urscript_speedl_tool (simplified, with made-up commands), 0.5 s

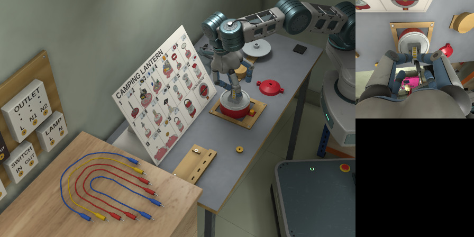R 164 1243 1330, 28 96 -2, 94 -26 23, 52, tips 0 -20 158, 20 0 158, 0 51 158, -51 0 157. Base. Camera 1370, -2 73 68, 100 3 0

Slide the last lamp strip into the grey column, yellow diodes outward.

speedl(in_tool([0.008, 0.010, 0.003, 0.16, -0.10, -0.05]), a=5)
rq_move(196)
set_thumb([0.000, 0.000, 0.000])
set_index([0.000, 0.000, 0.000])
set_middle([0.000, 0.000, 0.000])
set_ring([0.000, 0.000, 0.000])
set_base([0.000, 0.000, 0.000])
